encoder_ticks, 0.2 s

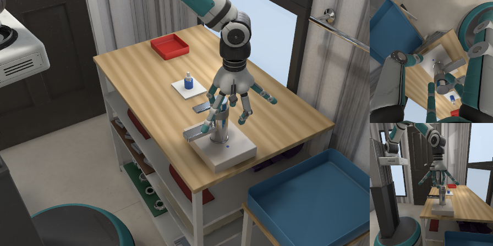R joints 44 54 79 0 47 -125, 518 -438 237, 0 0 -100, 16 99 0, 67, tips 0 -41 147, 113 -37 129, 24 33 147, -24 33 147, -113 -37 129. Torso joints 851. Base. Camera -96 -1048 937, 45 61 -65, 78 -62 -4
2547,2660,2946,2048,2584,627,67,0,-41,147,113,-37,129,24,33,147,-24,33,147,-113,-37,129,851,0,0,2048

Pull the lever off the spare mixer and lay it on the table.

2548,2659,2946,2048,2584,626,67,0,-41,147,113,-37,129,24,34,147,-24,34,147,-113,-37,129,851,18,41,2048
